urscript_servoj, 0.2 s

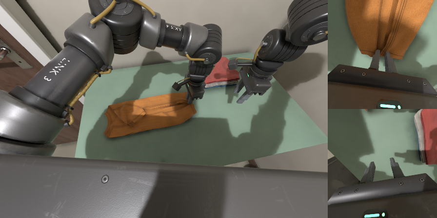R joints 123 40 -121 127 -69 15 -98, 435 -281 132, 0 0 -100, 100 0 0, 43. L joints 101 -17 -109 77 -71 15 109, 471 -101 40, 0 0 -100, 97 25 0, 16. Torso joints 629. Base. Camera 118 3 529, 51 3 -86, 5 -100 0
servoj([2.1537, 0.7057, -2.1114, 2.2104, -1.1999, 0.2657, -1.7041]) # right
rq_move(156) # right
servoj([1.7611, -0.2950, -1.9032, 1.3459, -1.2319, 0.2619, 1.9110]) # left
rq_move(219) # left
set_torso([0.629])
set_base([0.000, 0.000, 0.0000])

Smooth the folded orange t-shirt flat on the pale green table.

servoj([1.7876, -0.2892, -1.8682, 1.3829, -1.2546, 0.2707, 1.9402]) # left
rq_move(184) # left
set_base([0.000, 0.000, -0.0005])
